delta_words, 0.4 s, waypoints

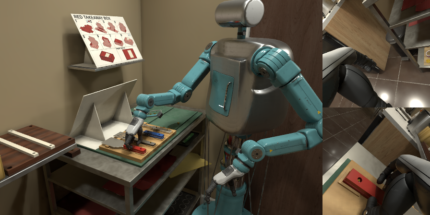R -122 524 961, -2 100 -3, -56 -3 -83, 19, tips 17 23 106, 17 70 107, 7 44 74. L 238 628 759, 0 100 0, 96 0 26, 96, tips 15 12 123, 21 -106 124, 4 -106 125. Base. Camera 1432, 0 32 95, 100 0 0

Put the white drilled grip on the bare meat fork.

R right 7 up 36 away 67 open 1t500500500i500500500m500500500 L right 0 B500500500
